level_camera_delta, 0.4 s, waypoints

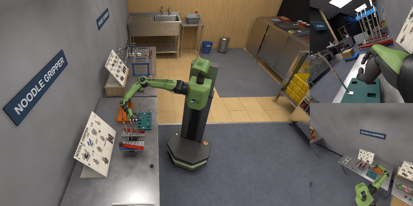R -155 1084 1049, 83 52 -20, -10 -21 -97, 5, tips 18 33 106, 19 62 108, 7 44 74, -10 40 66. Base. Camera 1973, -1 65 76, 100 2 0

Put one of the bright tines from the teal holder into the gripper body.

R499521500500499500499t500500500i500500500m500500500r500500499 B500500500
